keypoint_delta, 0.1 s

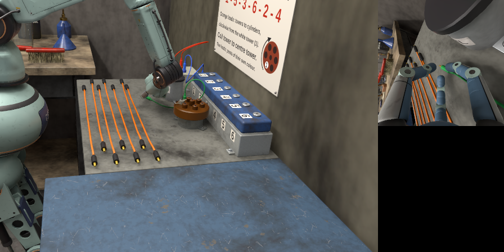R -110 514 1394, -29 57 77, 21 82 -53, 23, tips 0 -20 146, 17 9 147, -17 10 146. Base. Camera 552, 4 42 91, 100 -8 0

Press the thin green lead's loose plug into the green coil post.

R500500500500504497499496501t500500501i500500500m500500500 B500500500
